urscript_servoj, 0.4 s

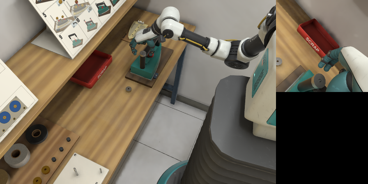R joints 6 27 107 28 -75 2, 473 -343 171, 0 0 -100, 99 11 0, 56, tips 15 11 124, 24 82 125, 6 82 125, -9 40 64, -21 39 58. Torso joints 457. Base. Camera 242 524 1035, 17 -59 -79, -96 -29 1
servoj([0.1096, 0.4740, 1.8709, 0.4856, -1.3014, 0.0325])
rq_move(105)
set_thumb([0.015, 0.011, 0.124])
set_index([0.024, 0.082, 0.125])
set_middle([0.006, 0.082, 0.125])
set_ring([-0.009, 0.040, 0.064])
set_little([-0.021, 0.039, 0.058])
set_torso([0.457])
set_base([0.000, 0.000, 0.0000])

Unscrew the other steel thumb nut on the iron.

servoj([0.1886, 0.4310, 1.8113, 0.4603, -1.4071, -0.0046])
rq_move(107)
set_thumb([0.015, 0.012, 0.124])
set_ring([-0.010, 0.040, 0.065])
set_little([-0.021, 0.039, 0.059])
set_base([0.000, 0.000, -0.0005])
